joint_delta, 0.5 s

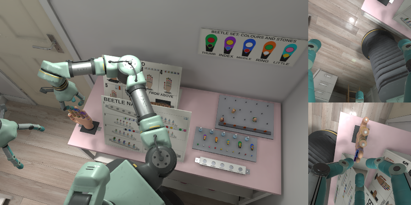R joints 99 29 -81 90 -129 127 -90, 533 -136 278, 3 2 -100, 30 -95 -1, 26, tips 0 -21 147, 18 11 146, -18 11 146. L joints 121 26 -89 97 -105 126 -61, 442 100 397, 0 0 -100, 0 -100 0, 142, tips 0 82 147, 71 -41 147, -71 -41 147. Torso joints 371. Base. Camera -131 -108 1149, 41 -28 -87, -68 -73 -8

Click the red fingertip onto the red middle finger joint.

R562629552622475653785501t500500500i500500500m500500500 L501499500498500501498500 T499 B500500500
